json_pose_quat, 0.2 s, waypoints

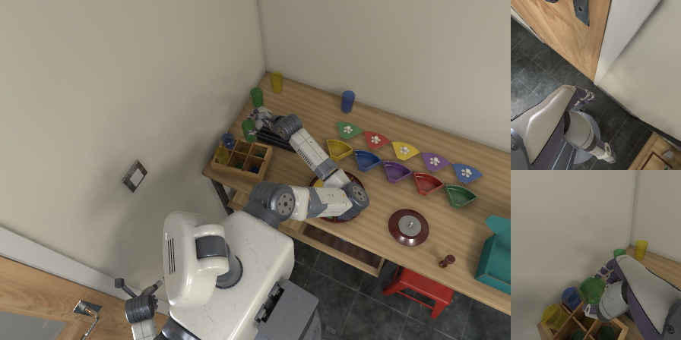R 386 -540 208, 58 40 -71, 56 -83 0, 31, tips 15 16 124, 15 79 125, 7 45 63, -10 43 56, -22 42 51. L 355 129 96, 12 -71 -70, -34 -69 64, 96, tips 15 12 123, 21 -106 124, 4 -106 125, -13 -107 122, -28 -104 102. Base. Camera -182 72 1430, 32 -33 -89, -84 -53 -10
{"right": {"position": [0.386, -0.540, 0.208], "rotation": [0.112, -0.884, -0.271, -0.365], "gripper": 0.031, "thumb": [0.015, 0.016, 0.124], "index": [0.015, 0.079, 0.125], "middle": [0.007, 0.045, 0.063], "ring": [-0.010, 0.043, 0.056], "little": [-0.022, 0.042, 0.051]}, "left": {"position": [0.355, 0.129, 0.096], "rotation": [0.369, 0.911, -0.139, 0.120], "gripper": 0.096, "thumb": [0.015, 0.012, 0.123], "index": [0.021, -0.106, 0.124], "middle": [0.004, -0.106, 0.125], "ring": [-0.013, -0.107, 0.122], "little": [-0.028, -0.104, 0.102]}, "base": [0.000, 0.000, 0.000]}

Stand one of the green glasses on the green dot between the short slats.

{"right": {"position": [0.393, -0.489, 0.218], "rotation": [0.127, -0.872, -0.307, -0.359], "gripper": 0.016, "thumb": [0.016, 0.031, 0.122], "index": [0.017, 0.064, 0.123], "middle": [0.007, 0.045, 0.062], "ring": [-0.010, 0.044, 0.055]}}
